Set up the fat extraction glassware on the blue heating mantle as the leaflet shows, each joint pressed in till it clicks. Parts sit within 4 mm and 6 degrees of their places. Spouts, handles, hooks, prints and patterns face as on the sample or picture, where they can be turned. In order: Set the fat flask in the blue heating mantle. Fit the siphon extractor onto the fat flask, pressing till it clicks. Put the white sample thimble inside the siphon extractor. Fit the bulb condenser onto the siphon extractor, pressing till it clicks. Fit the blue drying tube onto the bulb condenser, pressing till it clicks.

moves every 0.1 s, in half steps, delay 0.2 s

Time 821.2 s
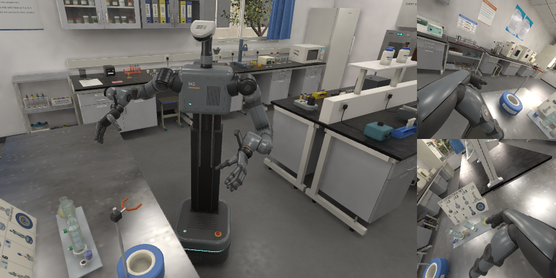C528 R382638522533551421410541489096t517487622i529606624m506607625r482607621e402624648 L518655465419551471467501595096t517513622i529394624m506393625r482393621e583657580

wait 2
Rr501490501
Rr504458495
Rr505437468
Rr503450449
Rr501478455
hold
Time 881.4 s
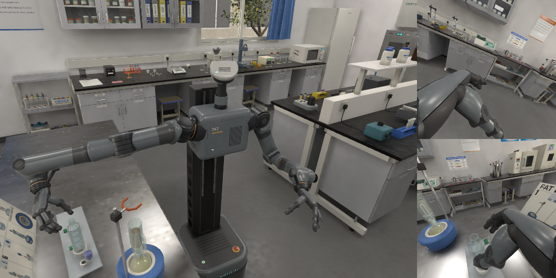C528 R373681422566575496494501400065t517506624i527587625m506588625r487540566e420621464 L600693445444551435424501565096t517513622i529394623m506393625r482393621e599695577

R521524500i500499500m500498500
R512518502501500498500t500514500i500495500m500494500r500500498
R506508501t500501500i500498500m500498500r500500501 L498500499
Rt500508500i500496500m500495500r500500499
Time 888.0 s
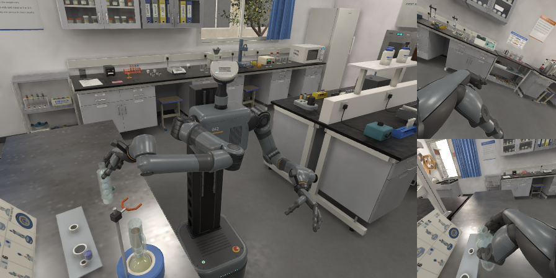C528 R408634448436574480471501596035t517521624i526573625m506573624r486543557e522633463 L600693445444551435424501565096t517513622i529394623m506393625r482393621e599695577

R512418550501530498500e441522457
R509416546503520499500e442514460
R507426538503512499500e444512465
R507456522e466510479
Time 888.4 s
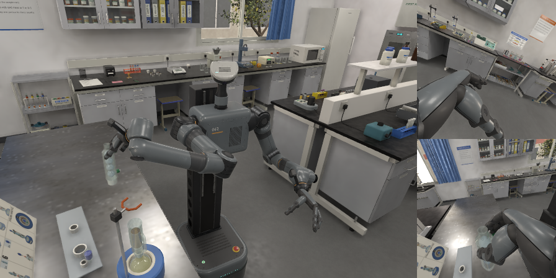C528 R410619458433574492490501599035t517521624i526573625m506573624r486543557e512636455 L600693445444551435424501565096t517513622i529394623m506393625r482393621e599695577

R502484505
L502500501
hold
R499500502 L500500500 B500500502
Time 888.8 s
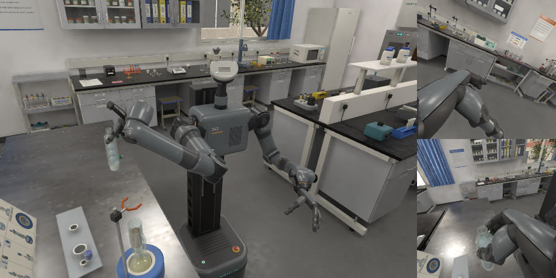C528 R411611462434575496494500600035t517521624i526573625m506573624r486543557e507637452 L600693445444551435424501565096t517513622i529394623m506393625r482393621e599695577

B503500510
B508500525
R505500496 L503502499 B514501543
B518501558
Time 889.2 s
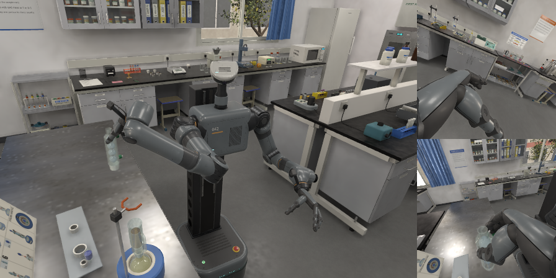C528 R413611458434575494491500600035t517521624i526573625m506573624r486543557e511637451 L603693446446551433423502563096t517513622i529394623m506393625r482393621e599695578

L506502501 B520501565
R504498500 B521501566
R500498504499500502500 B520501563
B517501555
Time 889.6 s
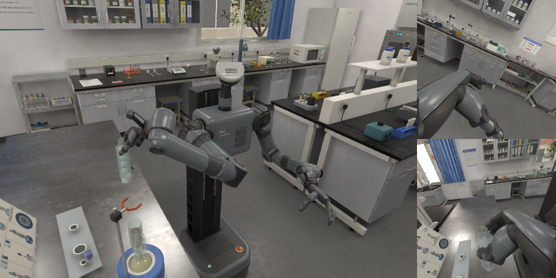C528 R439612434436575482473500596035t517521624i526573625m506573624r486543557e535637445 L627693457459551424412501548096t517513622i529394623m506393625r482393621e598695587

B513501542
B508501524
R494500503 L496498500
L495498497
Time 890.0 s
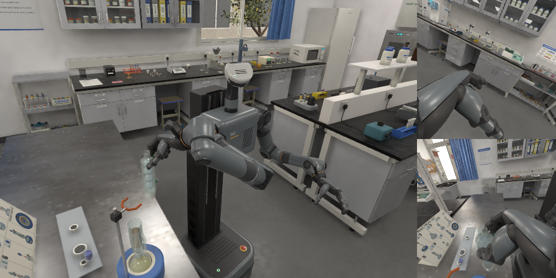C528 R460611420438574473460500592035t517521624i526573625m506573624r486543557e553638444 L643693469470551420407501536096t517513622i529394623m506393625r482393621e596695593

R493500501
hold
L502502501
hold
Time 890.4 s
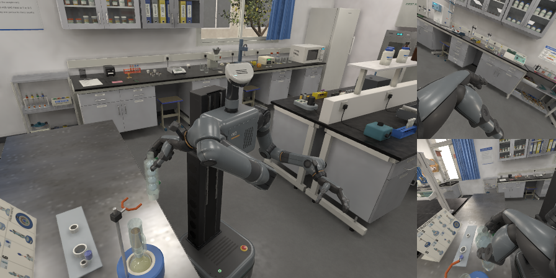C528 R458612421438574473461500592035t517521624i526573625m506573624r486543557e552638444 L641693468469551420407501536096t517513622i529394623m506393625r482393621e597695592

hold
hold
R492508485 B500500500
R483516468
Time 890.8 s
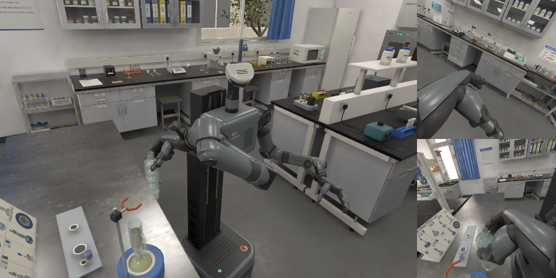C528 R458611421438574473461500592035t517521624i526573625m506573624r486543557e552638444 L641693468469551420407501536096t517513622i529394623m506393625r482393621e597695592

R477522458
R475522453503500499500
R479518459e483494482
R486512472
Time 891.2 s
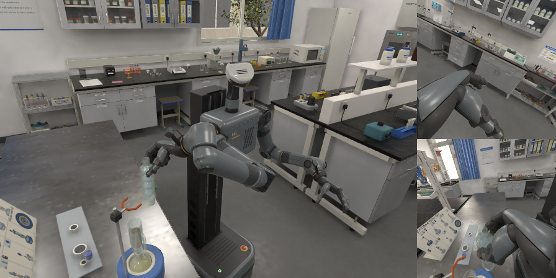C528 R454615413438574474461500592035t517521624i526573625m506573624r486543557e548639440 L641693468469551420407501536096t517513622i529394623m506393625r482393621e597695592

R493506487
hold
R500498500
hold
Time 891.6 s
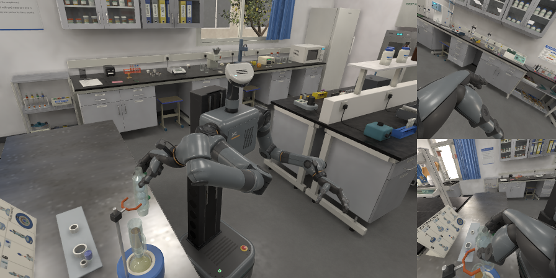C528 R451618408439575474461499592035t517521624i526573625m506573624r486543557e546638438 L641693468469551420407501536096t517513622i529394623m506393625r482393621e597695592

hold
hold
R492500489
R484500475
R480500469503502499500
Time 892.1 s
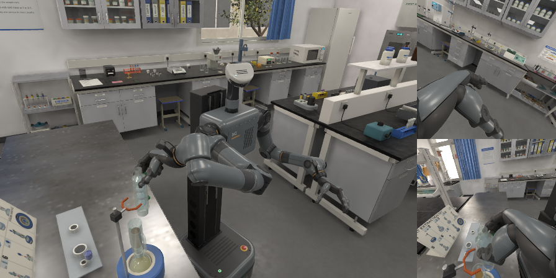C528 R450618406439575474461499592035t517521624i526573625m506573624r486543557e545638437 L642693468469551420407501536096t517513622i529394623m506393625r482393621e597695592

R482502470
R486506475500500500500
R492508482
R496510491
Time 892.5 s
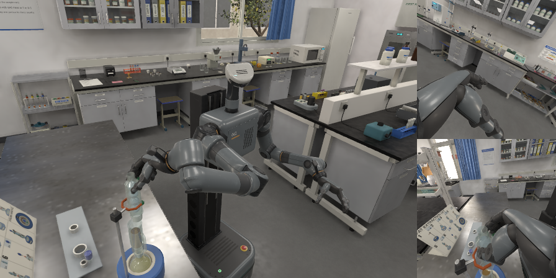C528 R447619400439575476462498592035t517521624i526573625m506573624r486543557e541637433 L641693468469551420407501536096t517513622i529394623m506393625r482393621e597695592

R499512497e506504506
R500516500
R500522500
R500526500
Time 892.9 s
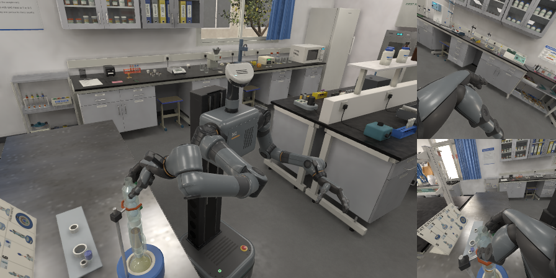C528 R447622399439575476461498592035t517521624i526573625m506573624r486543557e541638434 L641693468469551420407501536096t517513622i529394623m506393625r482393621e597695592

R500524500
R500514500
hold
hold
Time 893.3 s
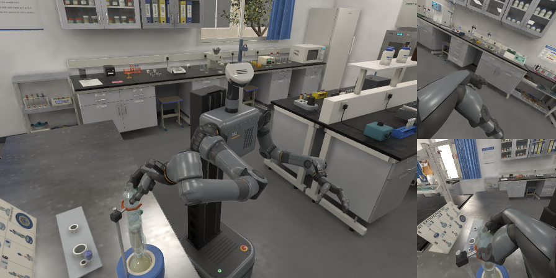C528 R447627399439575476461498592035t517521624i526573625m506573624r486543557e541641435 L641693468469551420407501536096t517513622i529394623m506393625r482393621e597695592

R500508500
R500516500
R500522500
R499526497
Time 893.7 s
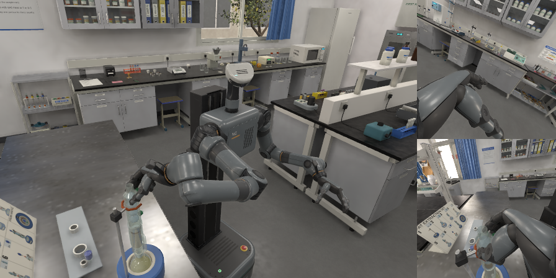C528 R447627399438574475461498592035t518522624i526573625m506572624r486543557e542642435 L642693468469551420407501536096t517513622i529394623m506393625r482393621e597695592

R497528494
R495530493
hold
hold
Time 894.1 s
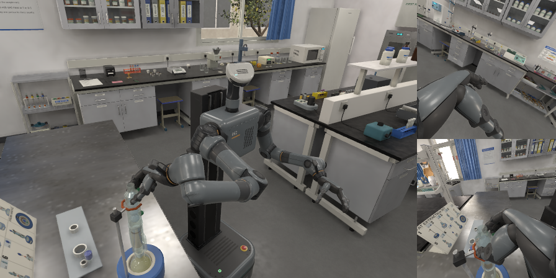C528 R447628400437574475461498592035t520522624i526574625m506572624r486543557e542643436 L642693468469551420407501536096t517513622i529394623m506393625r482393621e596695592

R493518492
R493508492e500486496
R495500493
R497492496
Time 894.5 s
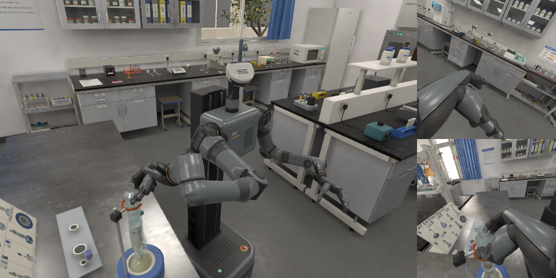C528 R447627399438574475461498592035t519522624i526574625m506572624r486543557e542642436 L642693468469551420407501536096t517513622i529394623m506393625r482393621e597695592

R498488499
R500486500
hold
R499494502
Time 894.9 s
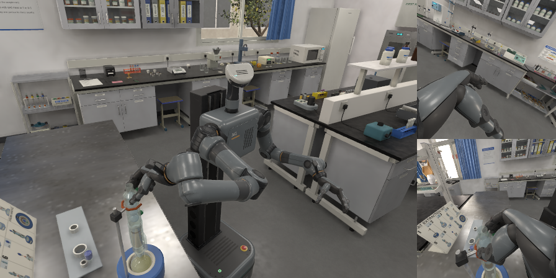C528 R447626399439575476461498592035t517522623i526573625m506573624r486543557e541640435 L641693468469551420407501536096t517513622i529394623m506393625r482393621e597695592

hold
hold
R500498504
R500498509500498500500
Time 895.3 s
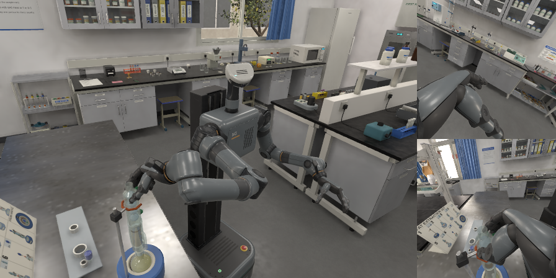C528 R446625399439575476461498592035t517522623i526573625m506573624r486543557e541640435 L641693468469551420407501536096t517513622i529394623m506393625r482393621e597695592

R501500507
Rt506536487m500482493
R501504503
R501506503t505528492i499485497m500486496
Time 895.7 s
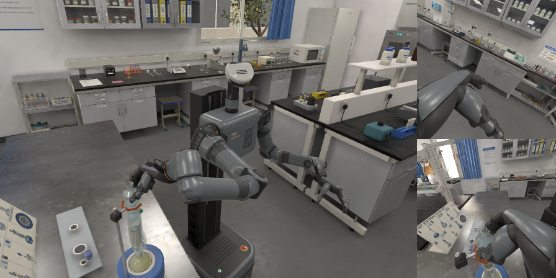C528 R446626400439575475460498592035t517522624i526574625m506573624r486543557e542640435 L641693468469551420407501536096t517513622i529394623m506393625r482393621e597695592

R500504500t501510498i500495499m500495499
Rt499500500i500501500m500501500
Rt499499500i500501500m500501500
Rt499499500i500502500m500502500
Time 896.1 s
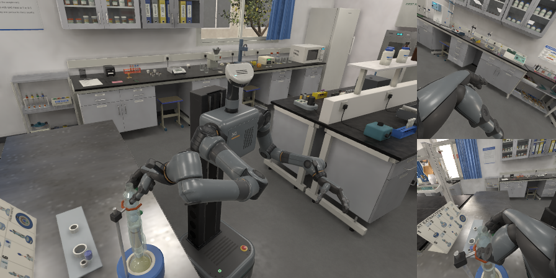C528 R446627400439575475461498592038t517519624i526575625m506574625r486543557e542641435 L641693468469551420407501536096t517513622i529394623m506393625r482393621e597695592

Rt500499500i500502500m500502500
Rt500494500i500505500m500506500r500499501
Rt500489499i501510500m500510500r500499505
Ri501509500m500509500r500499505
Rt500495500i500504500m500505500r500499505
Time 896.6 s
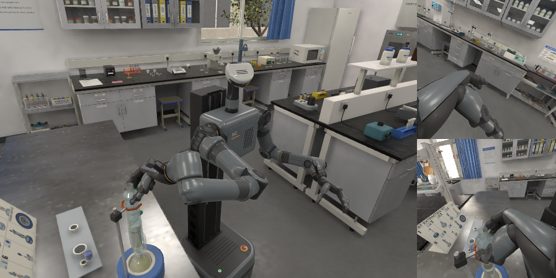C528 R446627400439575475461498592051t517513624i527581625m506581625r487542558e542641435 L641693468469551420407501536096t517513622i529394623m506393625r482393621e597695592

Rm500501500r500499505
Rr500499504
Rr500499503
hold
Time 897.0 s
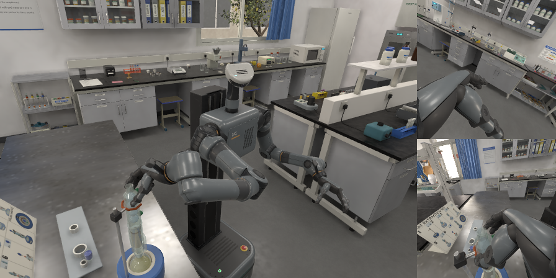C528 R446627400439575475461498592061t517508624i527585625m506585625r487541565e542641435 L641693468469551420407501536096t517513622i529394623m506393625r482393621e597695592

hold
R515482510
R527462521t500502500i500498500m500497500
R524454544499498502500t500504500i500496500m500495500e522480514
R509456564499494502500t500504500
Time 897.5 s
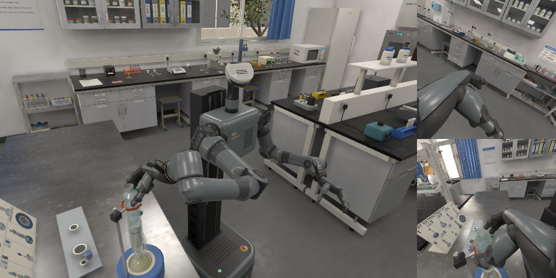C528 R449623402439575475461498592060t517508624i527585625m506584625r487540566e543640436 L641693468469551420407501536096t517513622i529394623m506393625r482393621e597695592

R477480574499488502500t500503500i500499500
R443510572497482501500t501512499i500495500m500494499r500500498
R424534548497478501500t500501500i500499500m500499500r500500501e498504499
R418548522499478502500m500501500r500500501e489500492
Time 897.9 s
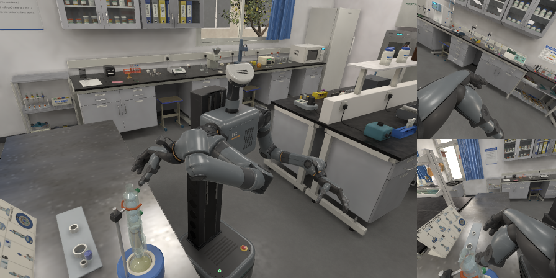C528 R445618417441574468452499588049t517515624i527581625m506579625r487540566e547639439 L642693468469551420407501536096t517513622i529394623m506393625r482393621e597696592

R423562504498478504500m500503500e483508489
R430574495498476504500e487514491
R438584497498474504500
R447588501498476504500
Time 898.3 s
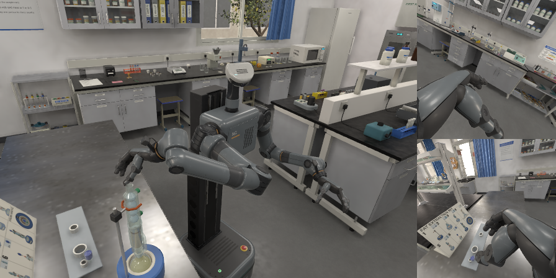C528 R430629419446573459439500579050t517513624i527581625m506580625r487540567e545640437 L641693468469551420407501536096t517513622i529394623m506393625r482393621e597695592

R451590508498476504500
R451594510497476501500
R455594512497476501500
R458596511496476503500
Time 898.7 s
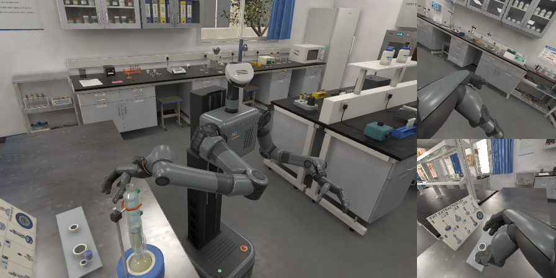C528 R418648419454572448425500566051t517513624i527581625m506580624r487540567e542644436 L642693468469551420407501536096t517513622i529394623m506393625r482393621e597696592

R458596511497476501500
R458596511499476502500
R457596509499474502500
R456596506497476501500e443588513
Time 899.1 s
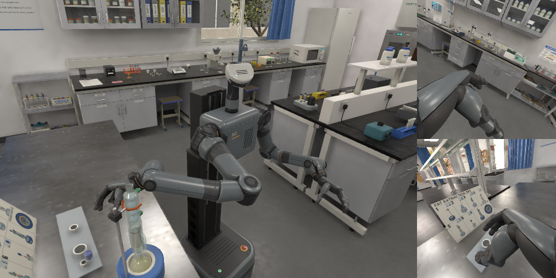C528 R409669422464570439414500551051t517513624i527581625m506580624r487540567e533652433 L642693468469551420407501536096t517513622i529394623m506393625r482393621e597696592

R459596501497478501500
R462592495497482501500
R468580488498488499500
R476564481
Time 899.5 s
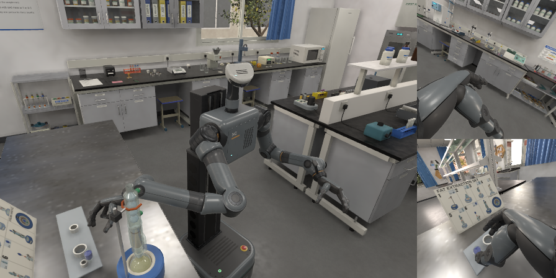C528 R401690422474569433407499536051t517513624i527581625m506580624r487540567e522669437 L641693468469551420407501536096t517513622i529394623m506393625r482393621e597695592

R487536486
R496512495500500500500
hold
hold
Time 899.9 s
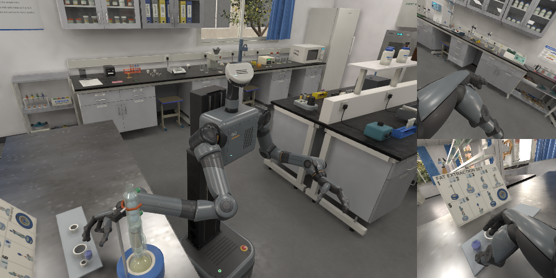C528 R396702420477569431405500532051t517513624i527581625m506580624r487540567e518673439 L641693468469551420407501536096t517513622i529394623m506393625r482393621e597695592

R498512487
R493524476
R492528473
R492528473502500501500t500504500i500497500m500497500
